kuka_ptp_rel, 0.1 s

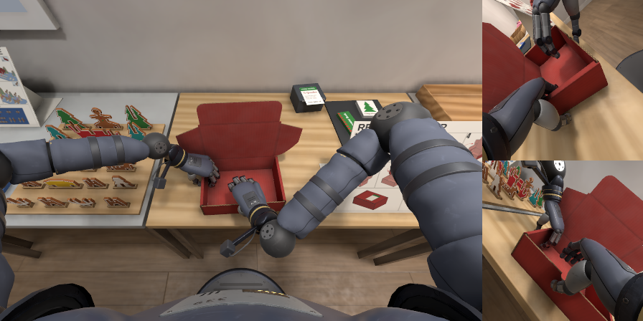R joints 79 14 -136 127 -9 -87 121, 377 10 872, 34 16 -93, 84 38 38, 52, tips 15 13 125, 21 80 125, 4 80 125, -13 80 122, -27 83 109. L joints 70 46 -104 96 -76 35 126, 457 124 821, 0 0 -100, -4 100 0, 26, tips 14 -27 124, 21 -67 126, 4 -67 126, -13 -68 122, -28 -69 109. Torso joints 749. Base. Head 0 56. Camera 122 0 1449, 57 0 -82, 0 -100 0

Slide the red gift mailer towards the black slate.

R: PTP_REL {A1 0.02, A2 0.02, A3 0.01, A4 -0.05, A5 0.02, A6 0.10, A7 0.01}
R: GRIP(50.5)
L: PTP_REL {A1 -0.03, A2 -0.05, A3 0.04, A4 -0.11, A5 0.08, A6 0.04, A7 -0.09}
L: GRIP(25.4)
SET_base({forward 4.4, left 0.0, turn_left 0.02})
